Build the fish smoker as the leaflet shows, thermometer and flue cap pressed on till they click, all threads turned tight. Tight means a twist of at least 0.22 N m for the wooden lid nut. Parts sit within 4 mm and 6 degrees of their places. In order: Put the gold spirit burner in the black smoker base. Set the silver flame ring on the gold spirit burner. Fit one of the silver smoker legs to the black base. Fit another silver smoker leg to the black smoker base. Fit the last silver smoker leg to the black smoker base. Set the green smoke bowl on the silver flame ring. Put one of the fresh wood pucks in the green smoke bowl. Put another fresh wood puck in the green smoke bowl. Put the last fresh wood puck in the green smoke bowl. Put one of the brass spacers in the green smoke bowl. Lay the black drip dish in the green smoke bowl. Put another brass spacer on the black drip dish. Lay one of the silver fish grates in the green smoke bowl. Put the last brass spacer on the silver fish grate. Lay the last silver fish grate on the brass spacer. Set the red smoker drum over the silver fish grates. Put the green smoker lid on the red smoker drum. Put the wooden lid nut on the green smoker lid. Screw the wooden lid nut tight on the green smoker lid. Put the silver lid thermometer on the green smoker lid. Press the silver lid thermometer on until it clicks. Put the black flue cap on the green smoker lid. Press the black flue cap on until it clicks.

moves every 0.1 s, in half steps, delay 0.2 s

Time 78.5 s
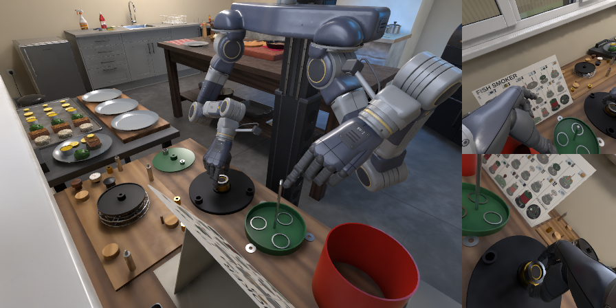C534 R490632406500600499454499411033t515513625i515580626m506544574r490540563l478540557e465612492 L538575343478593530581500558072t515512623i515394624m506456575r490460566l479461560e594595371

R458446515496502493500t500503500i500498500l501499502
R428448523494506492500t501508499i501493499m500500499r500500499l501500500
R407454528494506489500t500503500i500497500m500500501r500500501l501500501e480490550
R402456531493506487500t500504500i500496500m499500500r500501500l501500500e481488551
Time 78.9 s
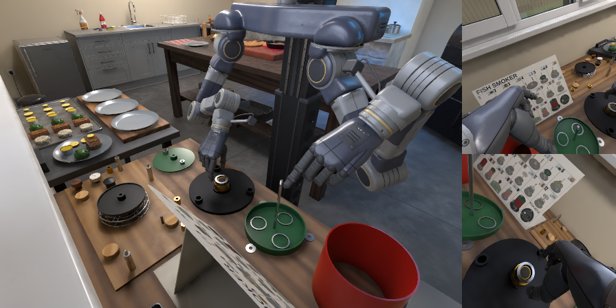C534 R485624407503600498454499411037t515511625i515583626m506544574r490540566l478539559e463611492 L538575343478593530581500558072t515512623i515394624m506456575r490460566l479461560e594595371

R402458531491506486500t500499500i500499500m500500501r500500501l500500501e484488546
R403458529493506487500t501500500i500499500e481486537
R402460528493506487500t500501500i500498500e478482532
R399468528491506486500t500506499i500494499m500500499r500500499l500500499e481482532
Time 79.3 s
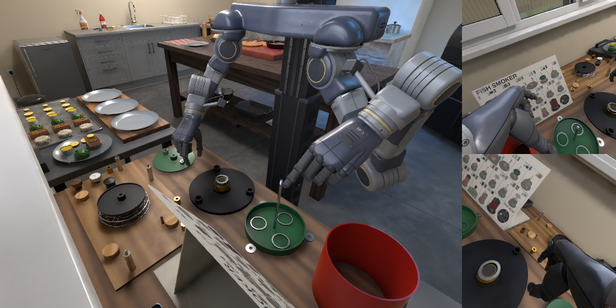C534 R464614413512599492449499414028t515517624i515577626m506544574r490540566l479539559e459609504 L538575343478593530581500558072t515512623i515394624m506456575r490460566l479461560e594595371

R399482528491508486500t500504500i500496500m499500500r500500499l500499500
R399502525491508486500t500504500i500496500m500500499l500500499
R400526521493506485500t500500501i500500501m500500501l500500501
R406548518491506486500t500502500i500497500m501500500l501500500
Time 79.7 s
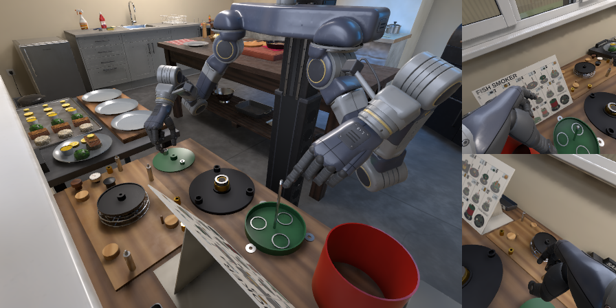C534 R442607419521596485445499417023t515520624i515573625m506543574r490540566l479539559e456605511 L538575343478593530581500558072t515512623i515394624m506456575r490460566l479461560e594595371

R418556513491506489500t500507499i500492499m500500498r500500499l500500499
R438548510494506492500t500502499i500497499m500501500r500500501l501500500
R461532507t499500500i500501500m500500501r500500501l500500501
R485514505499502499500t500498501l500500501
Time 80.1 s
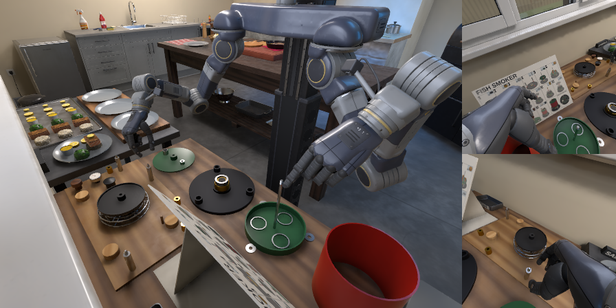C534 R422616422531592478441500419018t515523624i515569625m507543573r490540565l479539559e458606513 L538575343478593530581500558072t515512623i515394624m506456575r490460566l479461560e594595371

hold
hold
R501498501
R506504497
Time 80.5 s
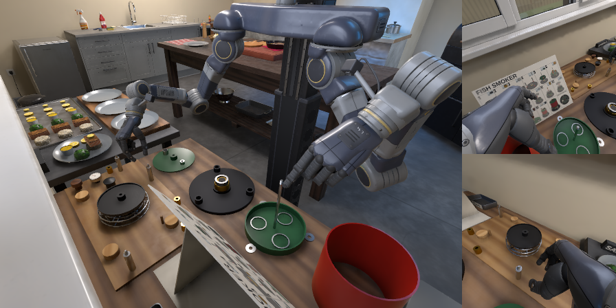C534 R416620423533591475440500420018t515523625i515570625m507543574r490540566l479539560e458606513 L538575343478593530581500558072t515512623i515394624m506456575r490460566l479461560e594595371

R519518485e508506497
R531530479t500501500e518510495
R528532482
R521532487t500502500i500499500
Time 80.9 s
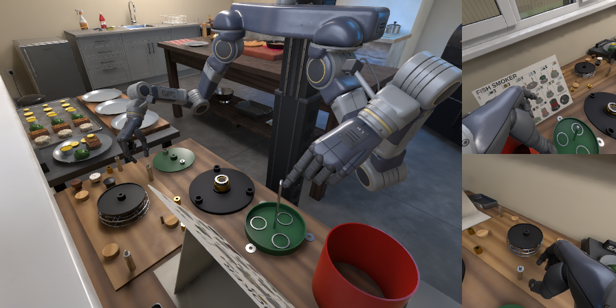C534 R418622421533591476440500420018t515523625i515570625m507543574r490540566l479539560e459606513 L538575343478593530581500558072t515512623i515394624m506456575r490460566l479461560e594595371

R515532490501500501500
R513530493t500502500
R513528495t500507499i500495499m500500499r500500499l500500499
R508522497t500506500i500495500m499500500r500501500
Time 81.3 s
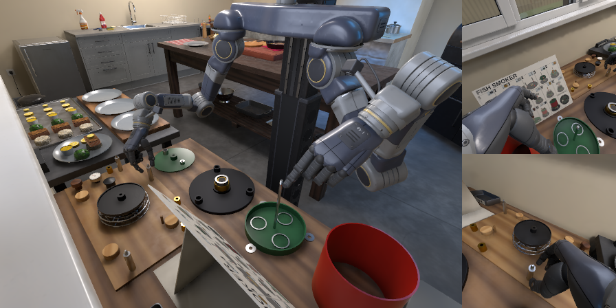C534 R423629418532592476440500420016t515525625i515570625m507543574r490540566l479539560e464609511 L538575343478593530581500558072t515512623i515394624m506456575r490460566l479461560e594595371

R506514497t500505500
R503506500t500503500i500497500
R501502501t500504500i500496500l500500501
Rt500504500i500496500r500499500
